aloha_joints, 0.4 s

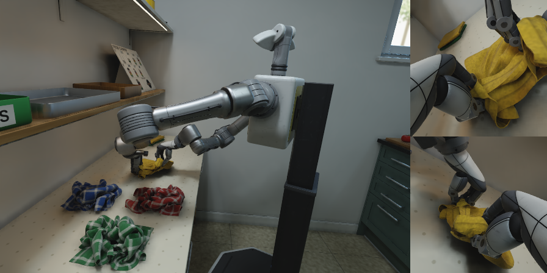R joints 45 0 -76 97 -6 -100 86, 522 170 869, 20 1 -98, 98 2 20, 4, tips 18 47 132, 21 67 136, 6 68 134, -12 61 131. L joints 53 63 -78 102 85 -22 -16, 630 228 818, 7 -13 -99, -50 85 -14, 0, tips 18 -44 133, 25 -59 136, 6 -46 130, -11 -52 132. Torso joints 751. Base. Camera -150 1016 1313, 45 -86 -26, -88 -48 7
[0.922, 1.104, -1.364, 1.786, 1.484, -0.380, -0.285, 0.00, 0.018, -0.044, 0.133, 0.025, -0.059, 0.136, 0.006, -0.046, 0.130, -0.011, -0.052, 0.132, 0.786, 0.008, -1.325, 1.695, -0.103, -1.748, 1.507, 0.04, 0.018, 0.047, 0.132, 0.021, 0.067, 0.136, 0.006, 0.068, 0.134, -0.012, 0.061, 0.131, 0.751, 0.000, 0.000, 0.000]

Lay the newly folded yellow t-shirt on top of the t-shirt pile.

[0.917, 1.112, -1.362, 1.800, 1.452, -0.372, -0.263, 0.00, 0.022, -0.079, 0.115, 0.019, -0.032, 0.124, 0.006, -0.043, 0.130, -0.012, -0.052, 0.132, 0.786, 0.008, -1.325, 1.695, -0.104, -1.751, 1.508, 0.00, 0.021, 0.076, 0.116, 0.021, 0.041, 0.126, 0.006, 0.059, 0.130, -0.012, 0.061, 0.131, 0.751, 0.000, 0.000, 0.000]
